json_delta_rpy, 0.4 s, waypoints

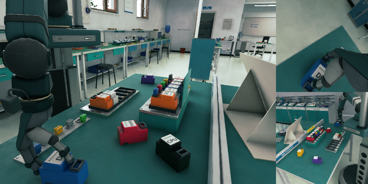R 597 -253 836, 50 34 -80, -66 -45 -60, 69, tips 15 5 124, 21 89 125, 4 90 125. Base. Camera 944 -352 1128, -65 68 -34, 71 70 3

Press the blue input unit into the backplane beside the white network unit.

{"arm": {"position": {"x": -28.8, "y": 40.3, "z": 89.2}, "rotation": {"roll": 0.1, "pitch": 0.3, "yaw": 17.0}, "grip": 0.57, "thumb": {"thumb_x": 1.8, "thumb_y": 28.2, "thumb_z": -3.1}, "index": {"index_x": -0.5, "index_y": -19.4, "index_z": -1.1}, "middle": {"middle_x": 0.3, "middle_y": -8.4, "middle_z": -0.8}}}
